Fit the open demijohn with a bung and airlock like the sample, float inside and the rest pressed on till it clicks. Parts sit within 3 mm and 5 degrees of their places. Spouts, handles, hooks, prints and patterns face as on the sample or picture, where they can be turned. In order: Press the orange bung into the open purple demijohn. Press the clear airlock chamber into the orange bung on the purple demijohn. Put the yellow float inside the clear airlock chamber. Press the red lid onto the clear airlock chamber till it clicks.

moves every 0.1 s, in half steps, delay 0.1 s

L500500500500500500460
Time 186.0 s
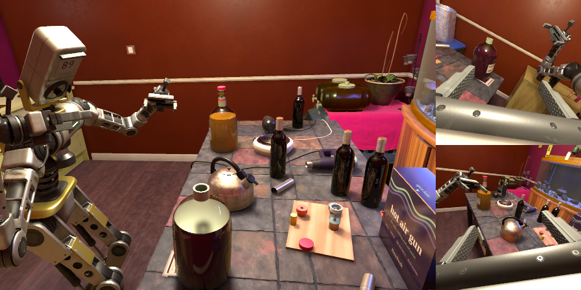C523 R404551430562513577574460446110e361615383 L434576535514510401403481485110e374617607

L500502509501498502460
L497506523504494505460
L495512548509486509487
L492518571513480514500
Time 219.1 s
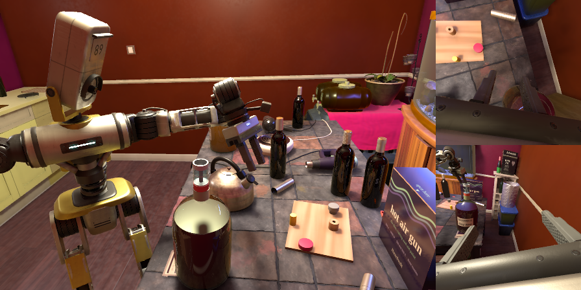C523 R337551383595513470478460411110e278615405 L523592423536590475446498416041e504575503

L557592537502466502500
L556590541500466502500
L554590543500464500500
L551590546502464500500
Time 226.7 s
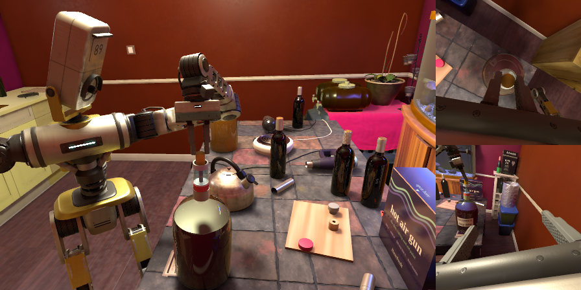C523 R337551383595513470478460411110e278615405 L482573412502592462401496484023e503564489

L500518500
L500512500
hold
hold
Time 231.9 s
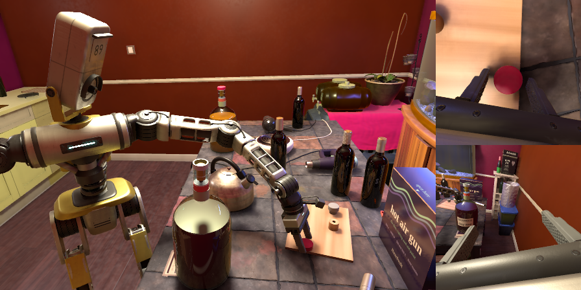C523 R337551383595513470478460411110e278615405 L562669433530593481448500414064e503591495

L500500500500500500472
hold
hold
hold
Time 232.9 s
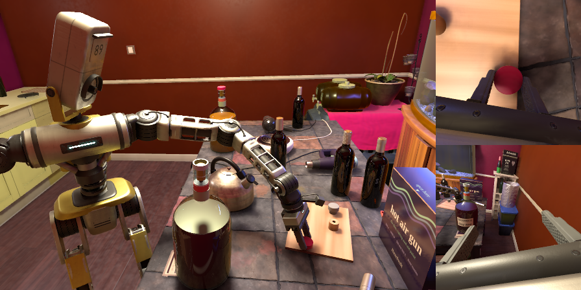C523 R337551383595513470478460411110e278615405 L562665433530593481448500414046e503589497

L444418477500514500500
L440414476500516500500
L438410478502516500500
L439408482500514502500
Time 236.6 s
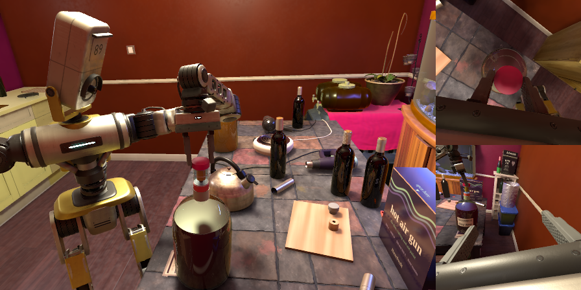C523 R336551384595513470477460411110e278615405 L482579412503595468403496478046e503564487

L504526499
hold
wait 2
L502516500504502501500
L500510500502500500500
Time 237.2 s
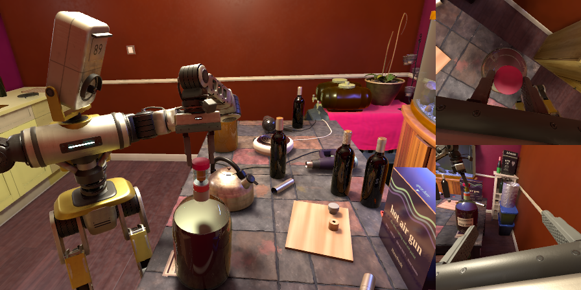C523 R336551384595513470477460411110e278615405 L482579412503595469403496478046e503564487

L500504500
L500498500500500500500
hold
hold
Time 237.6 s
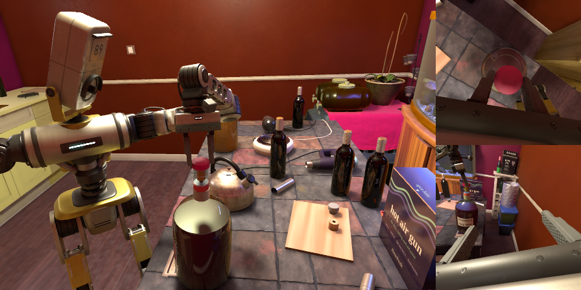C523 R337551383595513470478460411110e278615405 L482579413503595469403495478046e503564487

hold
L500498500500500500513
hold
hold
hold
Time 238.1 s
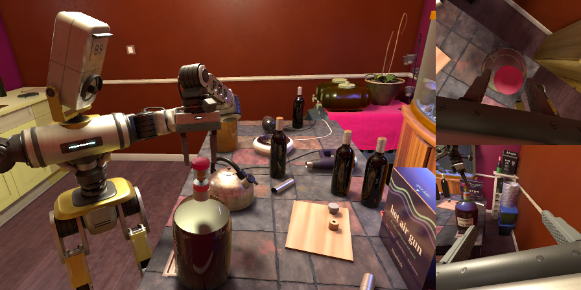C523 R337551383595513470478460411110e278615405 L482579413503595469403495478059e503564487

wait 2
L500484500
L501466504
L508452517
L519446536e496472527
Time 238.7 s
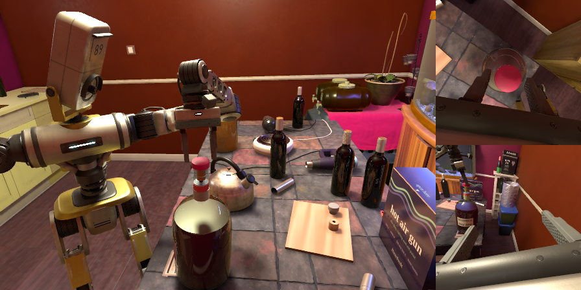C523 R337551383595513470478460411110e278615405 L482575413502595469403495478059e503563486

L532446554e495468551
L537452564e495478555
L530466555e496490543
L519478536e496492531
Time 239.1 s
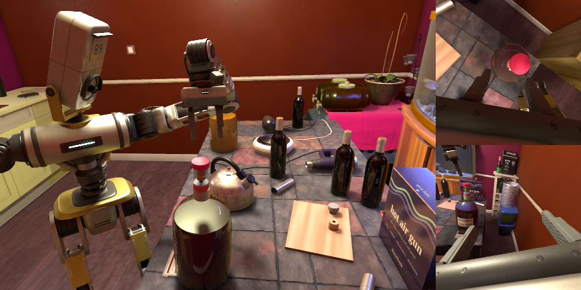C523 R337551383595513470478460411110e278615405 L489563425503595469403495478059e501557496

L510488517
hold
L500502500
hold
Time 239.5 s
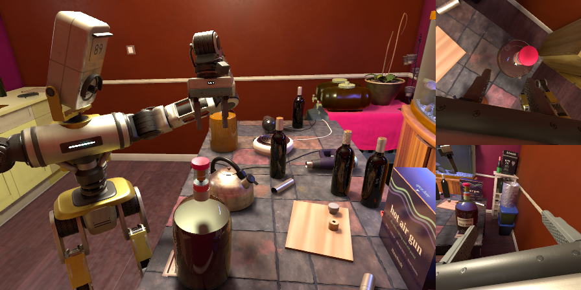C523 R337551383595513470478460411110e278615405 L490561428503595469403495478059e501556498

hold
hold
hold
hold
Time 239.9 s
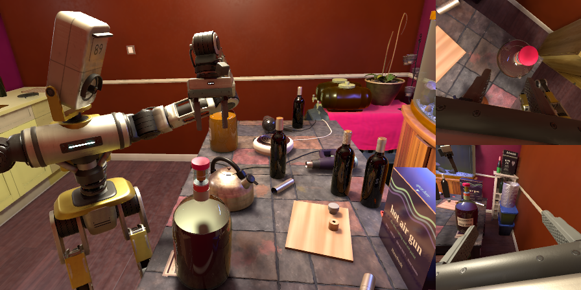C523 R337551383595513470478460411110e278615405 L490561428503595469403496478059e501556498

hold
hold
hold
hold
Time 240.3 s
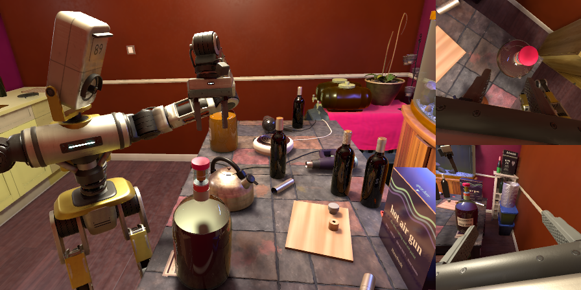C523 R337551383595513470478460411110e278615405 L490561428503595469403496478059e501556498

done
